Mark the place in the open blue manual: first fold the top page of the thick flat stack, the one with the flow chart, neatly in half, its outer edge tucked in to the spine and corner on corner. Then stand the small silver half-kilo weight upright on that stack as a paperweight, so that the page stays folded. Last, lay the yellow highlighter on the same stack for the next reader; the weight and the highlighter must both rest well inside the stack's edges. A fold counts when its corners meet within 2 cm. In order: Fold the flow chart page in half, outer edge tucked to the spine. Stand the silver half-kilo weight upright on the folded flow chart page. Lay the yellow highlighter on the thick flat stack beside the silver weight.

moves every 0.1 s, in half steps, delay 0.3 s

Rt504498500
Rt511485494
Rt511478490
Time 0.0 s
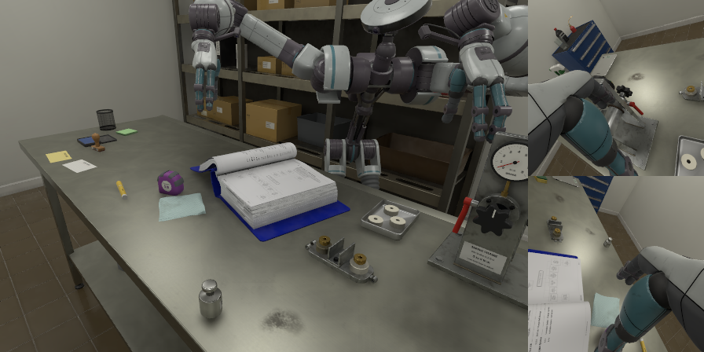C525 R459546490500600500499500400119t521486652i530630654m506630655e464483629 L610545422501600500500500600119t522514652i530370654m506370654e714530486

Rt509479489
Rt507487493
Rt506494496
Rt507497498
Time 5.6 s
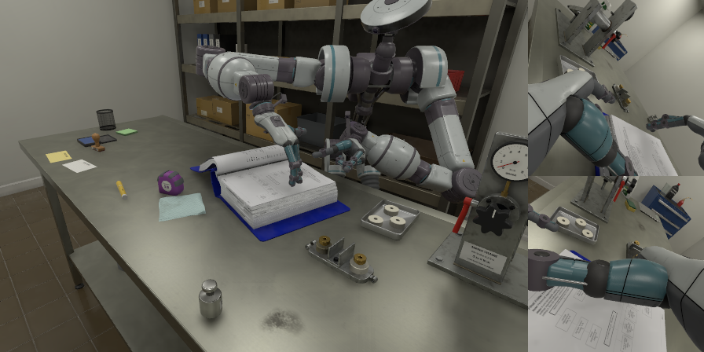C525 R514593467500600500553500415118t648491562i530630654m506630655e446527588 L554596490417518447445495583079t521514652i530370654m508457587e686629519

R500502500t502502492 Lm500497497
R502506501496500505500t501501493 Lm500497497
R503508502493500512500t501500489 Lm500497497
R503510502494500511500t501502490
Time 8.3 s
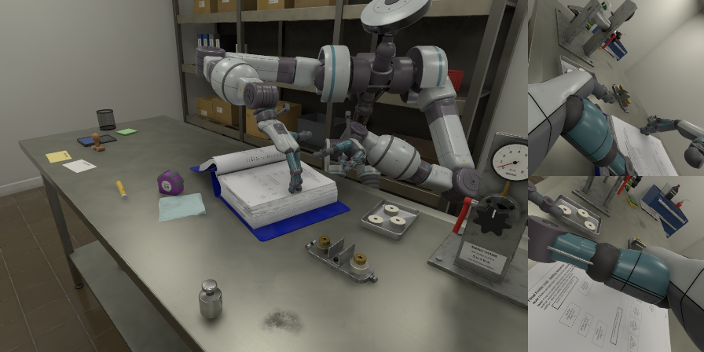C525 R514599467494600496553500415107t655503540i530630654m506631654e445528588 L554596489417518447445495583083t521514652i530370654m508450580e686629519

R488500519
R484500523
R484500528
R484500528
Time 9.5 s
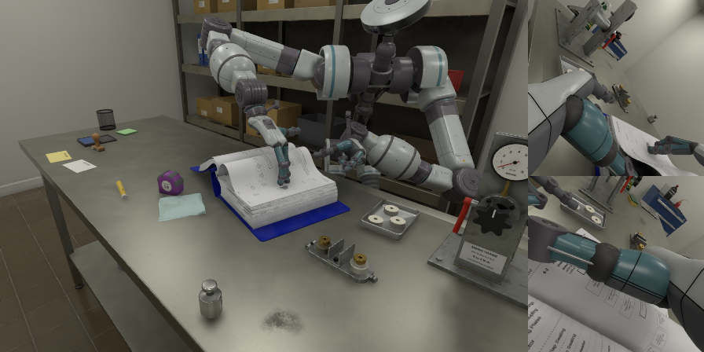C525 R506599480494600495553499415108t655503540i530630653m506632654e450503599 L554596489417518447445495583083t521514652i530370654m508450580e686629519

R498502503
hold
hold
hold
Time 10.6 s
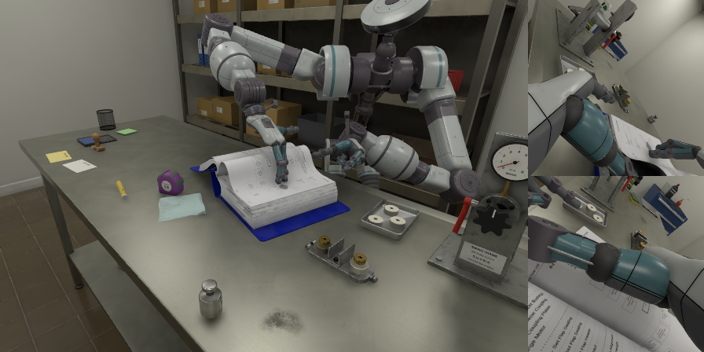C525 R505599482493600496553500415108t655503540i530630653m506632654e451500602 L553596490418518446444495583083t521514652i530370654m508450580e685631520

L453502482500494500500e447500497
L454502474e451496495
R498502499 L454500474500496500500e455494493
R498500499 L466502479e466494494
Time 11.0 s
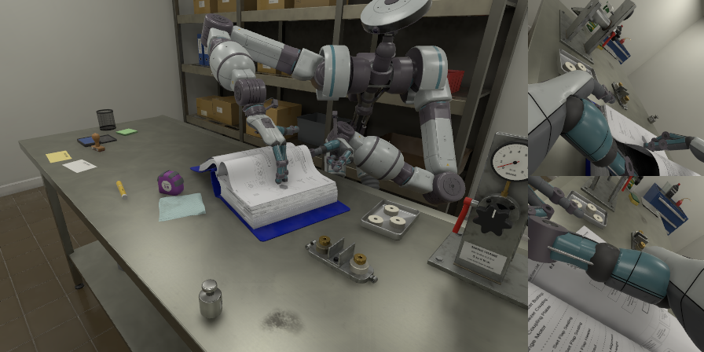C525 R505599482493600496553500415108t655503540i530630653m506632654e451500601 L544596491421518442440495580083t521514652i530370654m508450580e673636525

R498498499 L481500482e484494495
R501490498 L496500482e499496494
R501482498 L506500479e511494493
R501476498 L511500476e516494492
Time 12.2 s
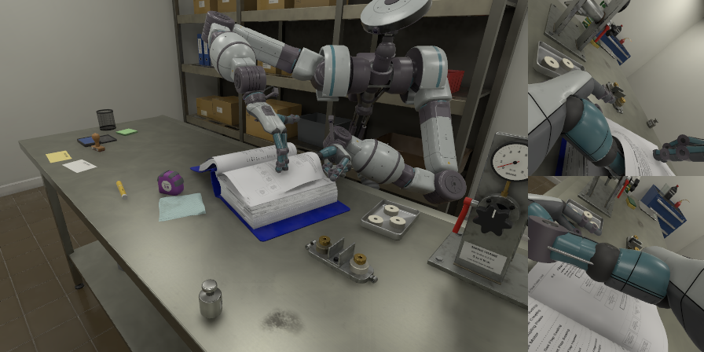C525 R505588482493600497553501415107t655503540i530630653m506631654e452497604 L540596474421518441440495580083t521514652i530370654m508450580e670632520

R489486517492500494500 L505498461499520502500e553474478
R487498520489500494500 L500498464499524502500e553470478
R486510525488500493500 L497498468499526502500
R484522528489500491500 L495498471500526503500e545484491
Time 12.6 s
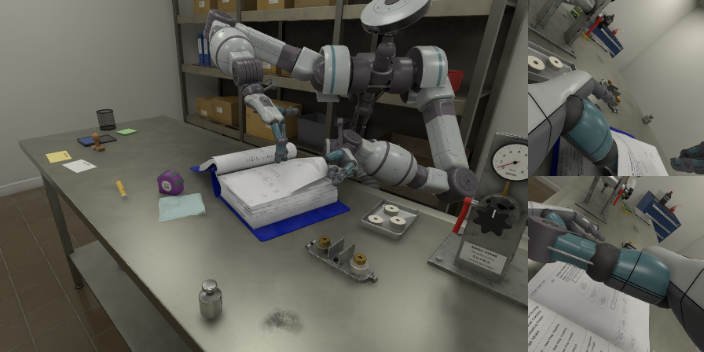C525 R504583484496600493553496415107t655503540i530630653m506631654e454496609 L541596466415517450449495586083t521514652i530370654m508450580e678628516

R482526527489500491500 L491498473500528503500e536492500
R484526523491500495500 L486498476502532501500e536480490
R489528517492500497500 L486496476502534501500e539460472
R493532512495500496500 L486494479502534501500e539446462
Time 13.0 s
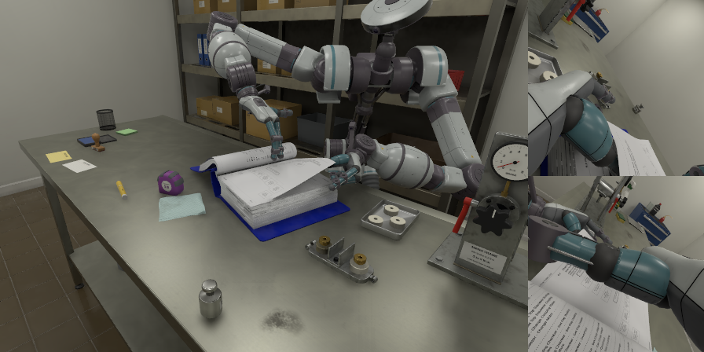C525 R501585489501599484552486416107t655503540i530630653m506631654e455497619 L540596460407515467465494594083t521514652i530370654m508450580e688623513

R494538508495500496500 L483496479503534502500e535440459
R494540508495500496500 L479494484504534501500
R494542508497500498500 L477498487503534500500
R495536506497500498500 L476494489504536498500
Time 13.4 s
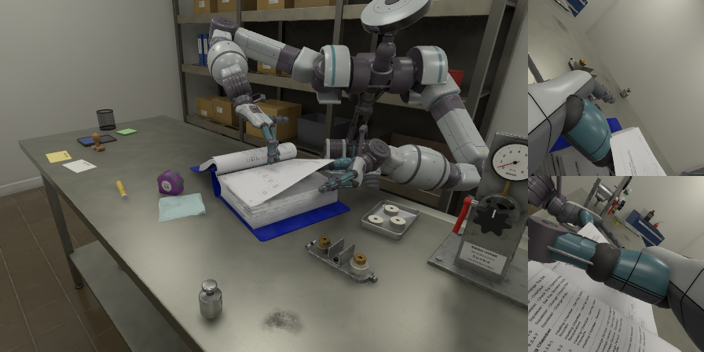C525 R499592492505597478552479417107t655503540i530630653m506631654e454501625 L537595456402515490489493599083t521514652i530370654m508450580e696616508

R498530506 L475496490506536499500
R498520503 L475494490506536499500
R499510502 L475496493507534498500
L479494494505530496500
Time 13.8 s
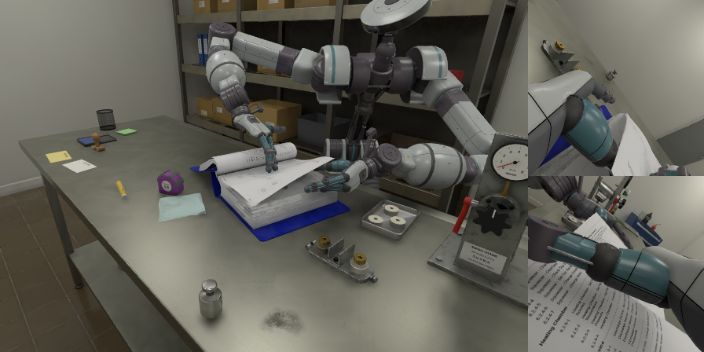C525 R498600493507597475551475418107t655503540i530630653m506630654e453507627 L532594455402514515514490599083t521514652i530370654m508450580e700601498

L482496497504524495500
L488498499502516497500
R500500500
hold
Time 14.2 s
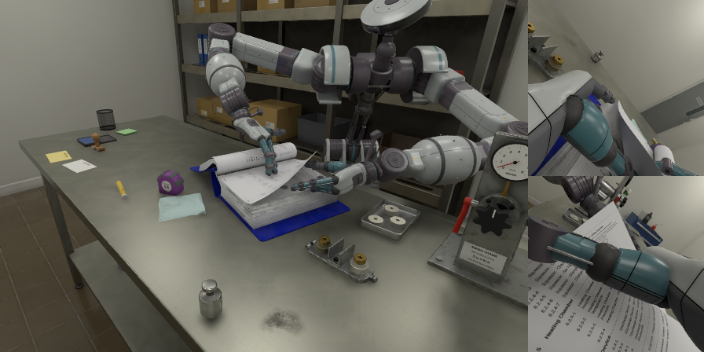C525 R497602493507597475551475418107t655503540i530630653m506630654e452508626 L527593454408513538536485592083t521514652i530370654m508450580e698578487

L500500500
hold
hold
L500502503505498496500
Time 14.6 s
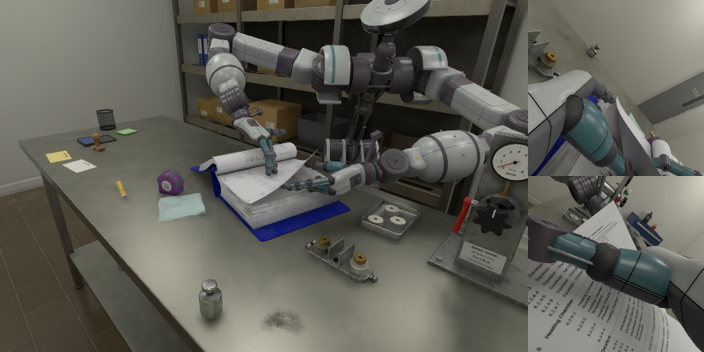C525 R498602493507597475551476418107t655503540i530630653m506630654e452508626 L526593454410514542540484590083t521514652i530370654m508450580e696568483

L501506506512496494500
L499506507516494492500
L498508509517492491500
L494504511516494492500e493468492
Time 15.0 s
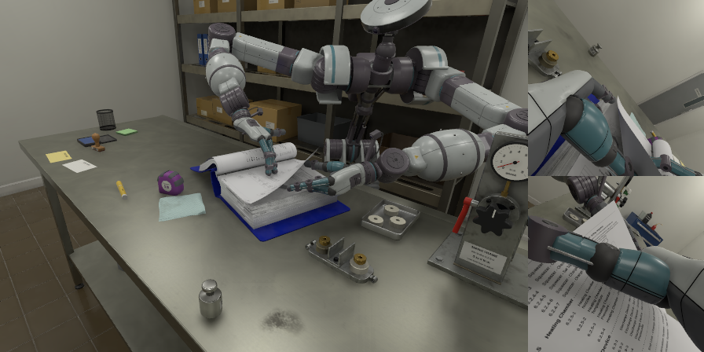C525 R497602494507597475551476418107t655503540i530630653m506630654e452508626 L526593454410514541539481590083t521514652i530370654m508450580e696567483

L490500513513498493500e489464491
L489496511511498493500e486466492
L487498513509498495500
L490498510507500498500
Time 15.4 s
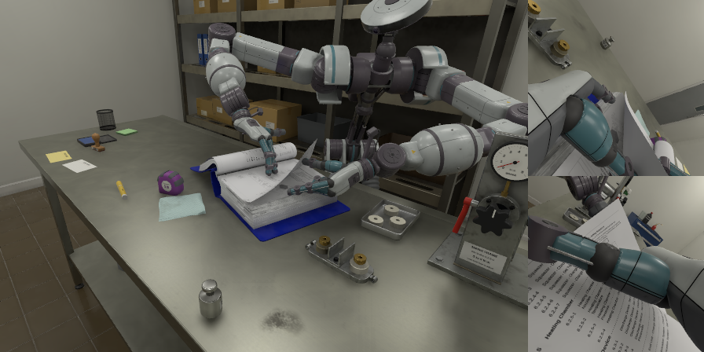C525 R498602493507597475551476418107t655503540i530630653m506630654e452508626 L526594456409514539533469589083t521514652i530370654m508450580e695562482

L494498508504500498500
L496498505
L499498502501500498500
hold
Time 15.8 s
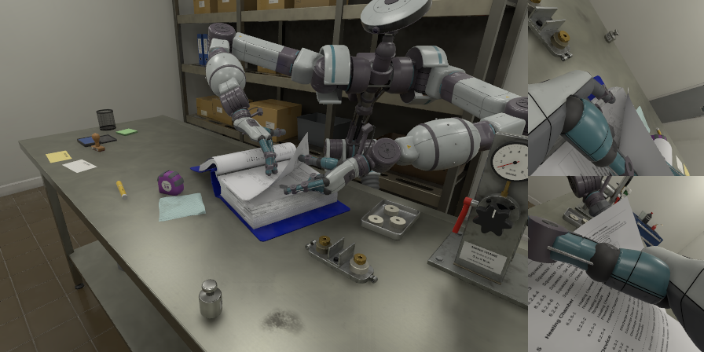C525 R497602494507597475551476418107t655503540i530630653m506630654e452508626 L524594458409514539531462587083t521514652i530370654m508450580e693557481

L500498500
hold
L499500502
L496500502500506500500
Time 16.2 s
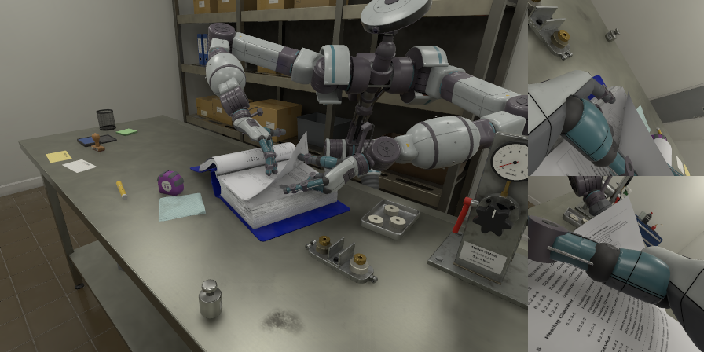C525 R497602494507597475551476418107t655503540i530630653m506630654e452508626 L523594459409515539531461587083t521514652i530370654m508450580e692556480

L492500501499512502500
L488500499499520502500
L486502499499526502500
L482498497497530500500
L484498498497532500500
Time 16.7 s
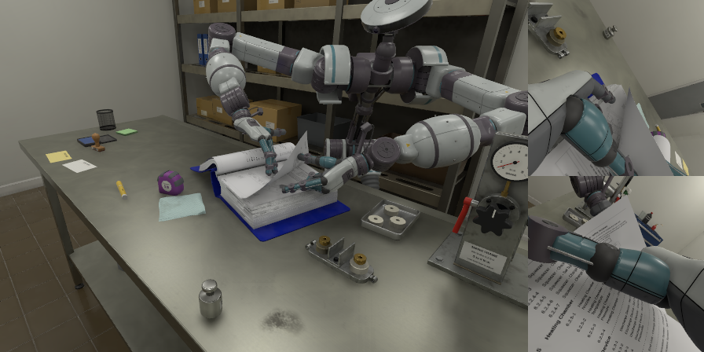C525 R498602494507597475551476418107t655503540i530630653m506631654e452508626 L522594459411515543535462586083t521514652i530370654m508450580e690551480

L487496497496532502500
L488498499495530504500
L487498497494530505500
L488496496495530506500
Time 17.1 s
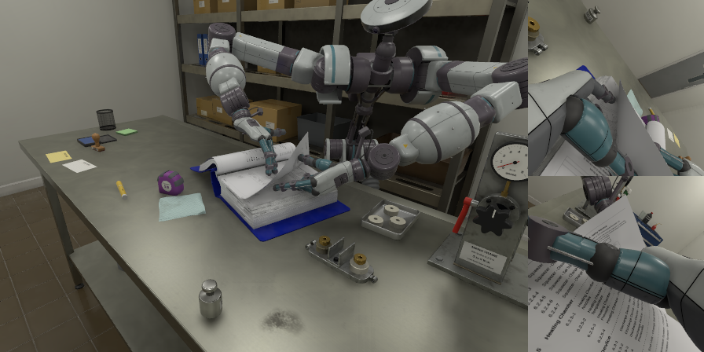C525 R498602493507597475551476418107t655503540i530630653m506630654e452508626 L520593460422514560553463577083t521514652i530370654m508450580e675528478

L490494497494528508500e457522500
L492494497493524509500e477540497
L495494496491516511500e491544495
L498488493492508514500
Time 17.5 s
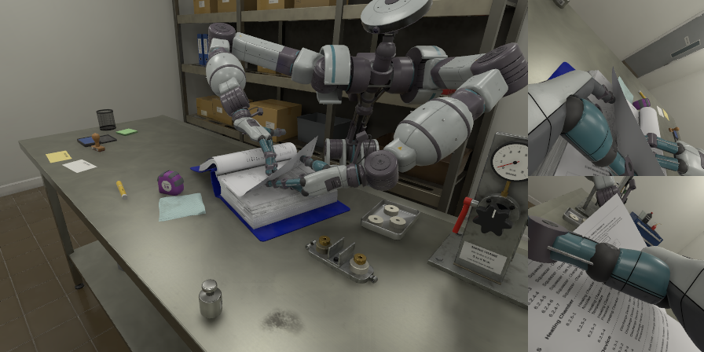C525 R498602493507597475551476418107t655503540i530630653m506631654e452508626 L518593460437514576570468564083t521514652i530370654m508450580e660523479

L499486494491504515500
L501482496488504516500
L500480497488502516500
L498480499487502513500
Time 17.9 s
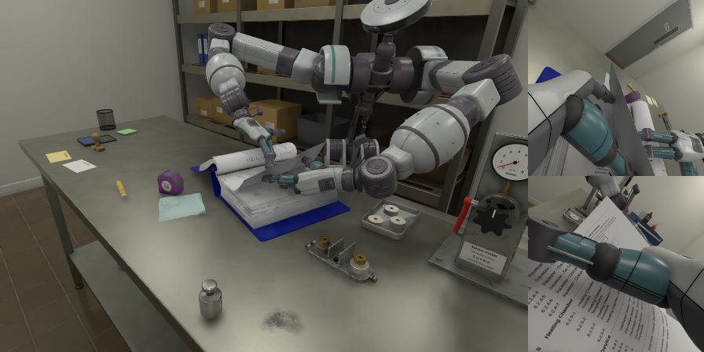C525 R497602493507597475551476418107t655503540i530630653m506630654e452508626 L517591459446515583580478556083t521514652i530370654m508450580e658531478

L499480502489502507500
L498482503490500503500
L494478511490500497500
L491474515486500492500
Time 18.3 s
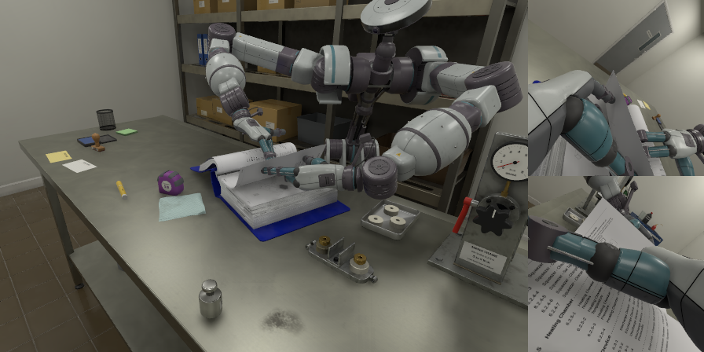C525 R498602494507597475551476418107t655503540i530630653m506630654e452508626 L517587459447517583583492555083t521514652i530370654m508450580e660534478

L487474520483500489500
L486478522481500488500
L487484520480500487500
L487488520478500486500e493450509
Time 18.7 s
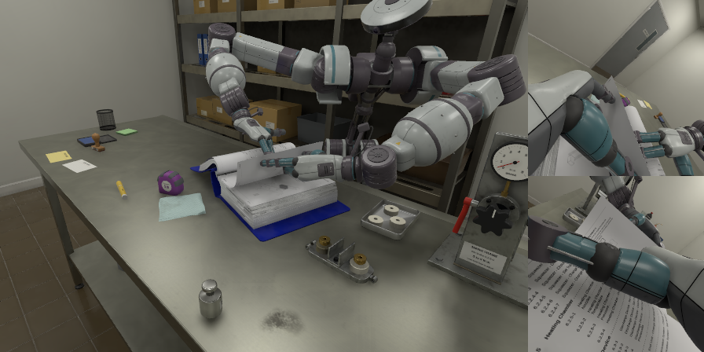C525 R498602493507597475551476418107t655503540i530630653m506630654e452508626 L516583461447525581583495555083t521514652i530370654m508450580e660528478

L488490521478500486500e495456509
L488492521480500487500e493460509
L489490517481500488500e487460510
L491496515483500489500e491464511
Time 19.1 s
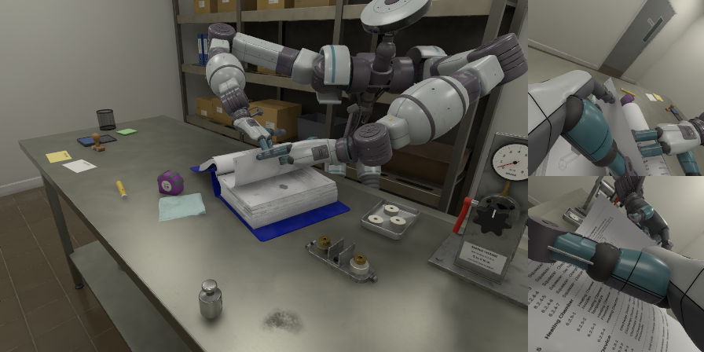C525 R497602494507597475551476418107t655503540i530630653m506630654e452508626 L513580465450541576583496556083t521514652i530370654m508450580e658516480

L494492508488500493500e494472508
L498498506e496492502
Le500500500
hold
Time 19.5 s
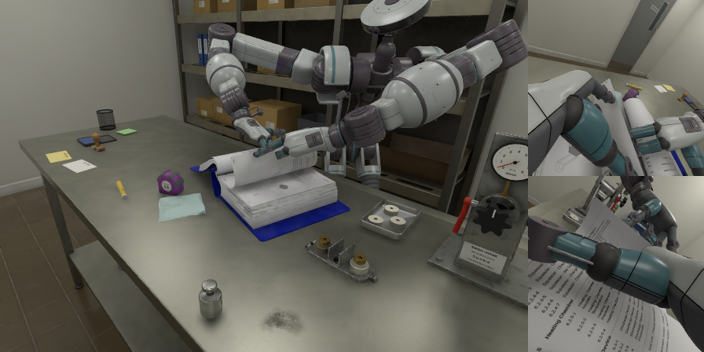C525 R497602493507597475551475418107t655503540i530630653m506630654e452508626 L511579468454555570582496557083t521514652i530370654m508450580e657508482

hold
hold
R495486509 L499502502498500499500
R489472517 L498506503e501506498
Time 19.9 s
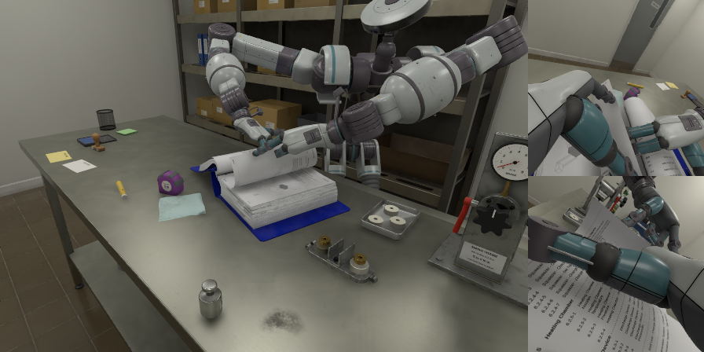C525 R498602493507597475551476418107t655503540i530630653m506631654e452508626 L511579469455557569582496557083t521514652i530370654m508450580e657507483

R486458525 L497506508497500498500e502510497
R483452532 L494508511494500498500e498504499
R479444534 L491510515491500495500e488492503
R475444536 L488512519488500493500e484480508
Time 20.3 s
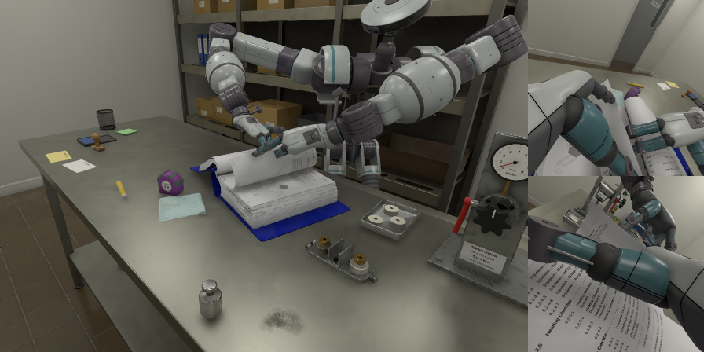C525 R496599495507597475551475418107t655503540i530630653m506630654e453507630 L510579469456558568582496557083t521514652i530370654m508450580e656507483

R477452536 L487516523486500492500e481480508
R480458532502500501500 L486514522485500491500e479474511
R484466528505500504500 L486520525484500488500e473476512
R483468525506500502500 L486520522483500489500
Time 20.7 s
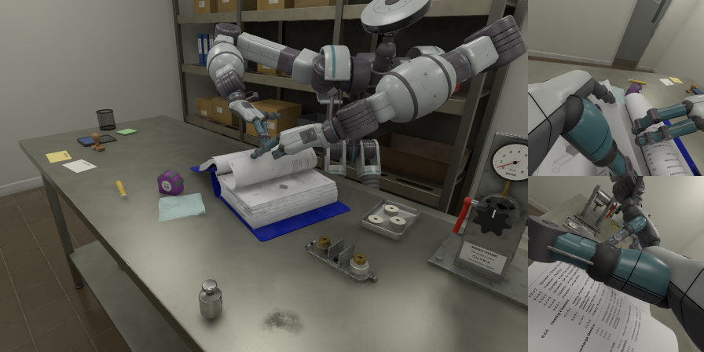C525 R492588502507597475551475418107t655503540i530630653m506630654e458507642 L509582472458564565582497557083t521514652i530370654m508450580e655506483

R488476519506500502500 L486524525485500491500
R490484513 L485524526485500491500
R495494506 L483526525483500489500
L486526522485500491500
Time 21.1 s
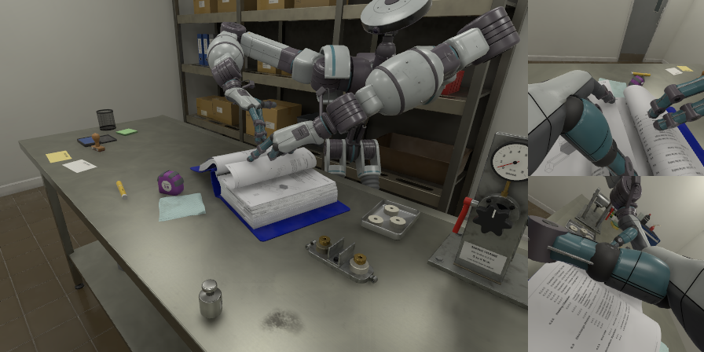C525 R488580509505597477552478417107t655503540i530630653m506630654e462505650 L506586476463573557582497557083t521514652i530370654m508450580e650501486

R500500500 L488524519486500492500
R500500500502500501500 L492522514491500493500
L494520511492500494500
L495520509492500497500
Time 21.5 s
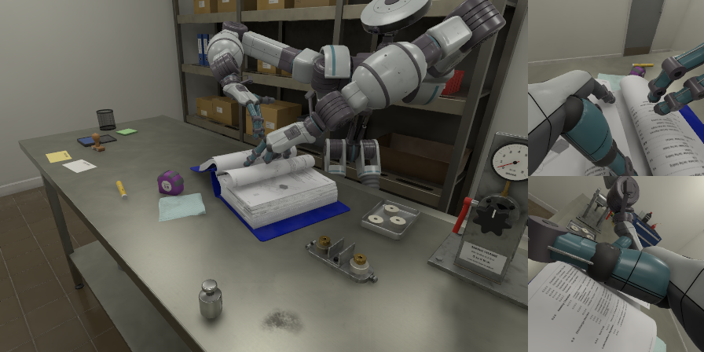C525 R487577511504598479552480417107t655503540i530630653m506630654e464504652 L503592481468582548582498557083t521514652i530370654m508450580e640493491

L496514505494500498500
L496510505497500498500
L498506503
hold
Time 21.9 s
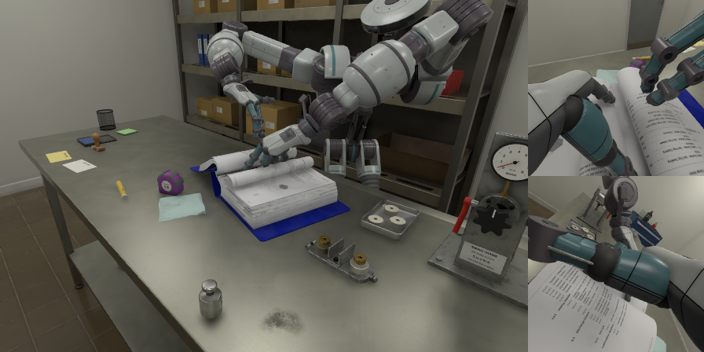C525 R487577511504598479552480417107t655503540i530630653m506630654e464503651 L502596483471586542582499558083t521514652i530370654m508450580e634489495

hold
hold
hold
hold
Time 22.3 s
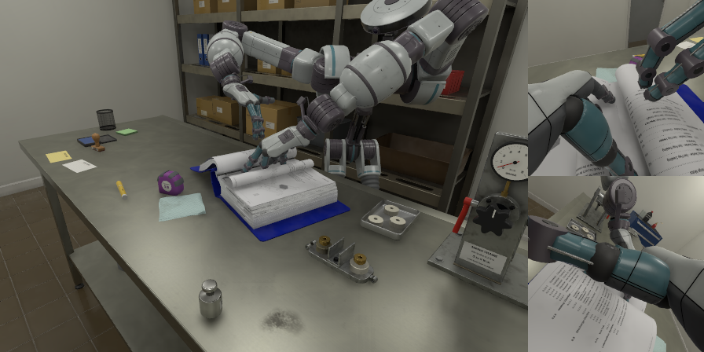C525 R487577511504598479552480417107t655503540i530630653m506630654e464503651 L502598483472587541582499558083t521514652i530370654m508450580e632488496

L500502500
hold
L500504500
L500504500
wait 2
L500504500
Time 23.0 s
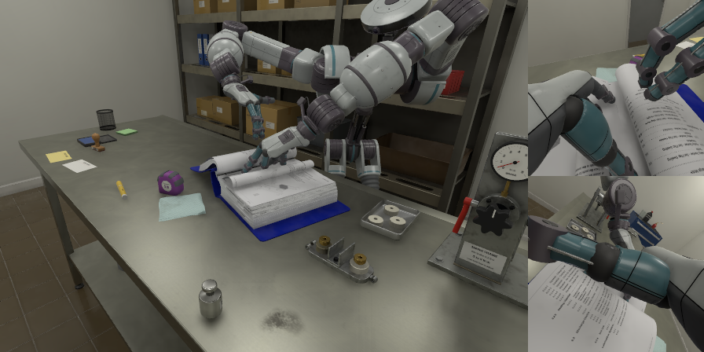C525 R487577511504598479552480417107t655503540i530630653m506630654e464504651 L502598483472587541582499558083t521514652i530370654m508450580e632489496

hold
hold
hold
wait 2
R506508489
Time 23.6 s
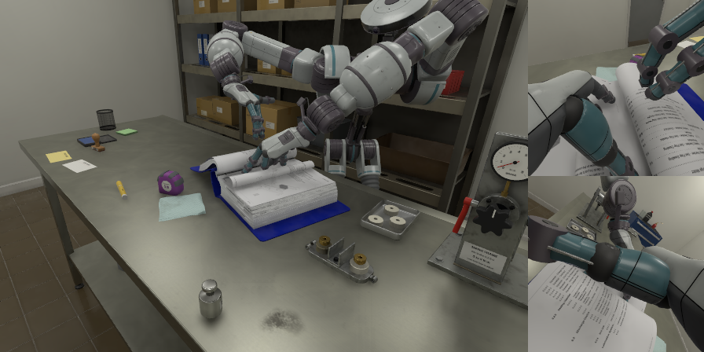C525 R487577511504598479552480417107t655503540i530630653m506630654e464503651 L502598483473587542582498557083t522514652i530370654m508450580e632489496

R512518479
R516530469 L500502500
R517536468
R515540471
R513544477
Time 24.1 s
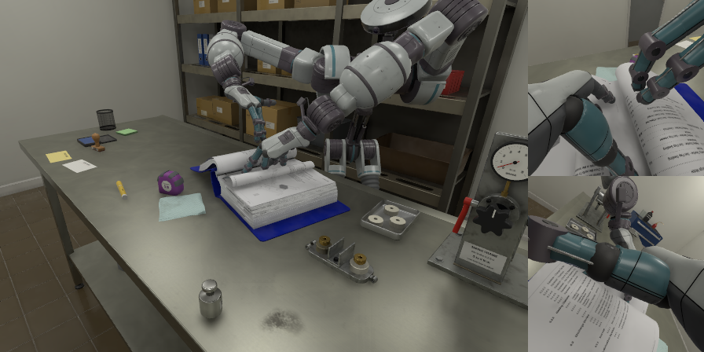C525 R489580508504598479552480417107t655503540i530630653m506630654e462503649 L502598483473587541582498557083t522514652i530370654m508450580e631489496

R512546481
R508546486 L499502502
R506544489
R503540492
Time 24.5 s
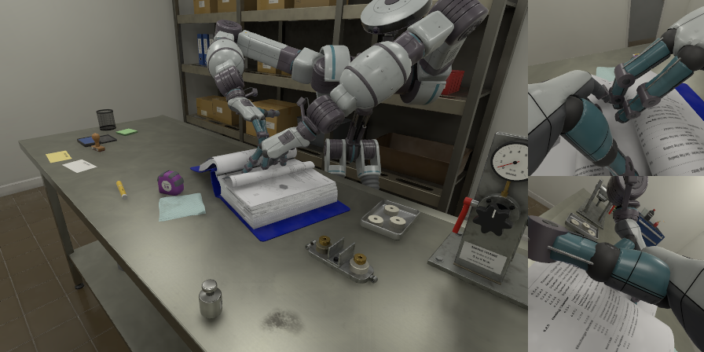C525 R492589502504598480552481417107t655503540i530630653m506630654e458504640 L502598483473587541582498558083t522514652i530370654m508450580e632489496

R502534497e493500482
R501526498
hold
R500504500
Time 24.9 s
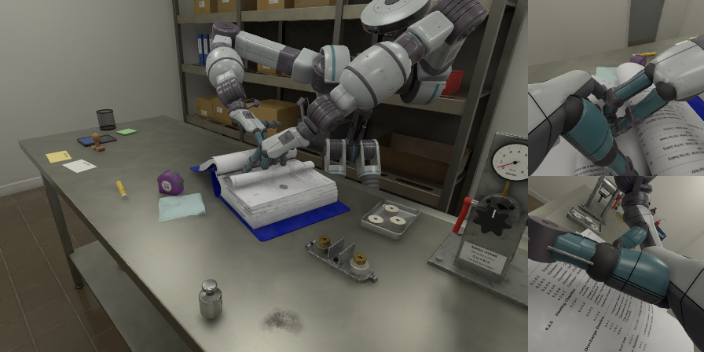C525 R493598500504598480552480417107t655503540i530630653m506630654e455506634 L502598483473587541582498557083t522514652i530370654m508450580e631489496

R500500500
hold
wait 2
L500500500500500500500
hold
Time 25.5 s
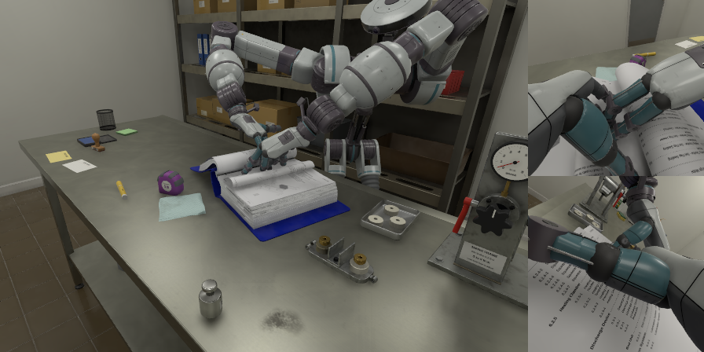C525 R493601500504598479552480417107t655503540i530630653m506630654e455506632 L502598483473587542582498557083t522514652i530370654m508450580e631489496

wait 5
R500502500
R500504500
hold
R500502500
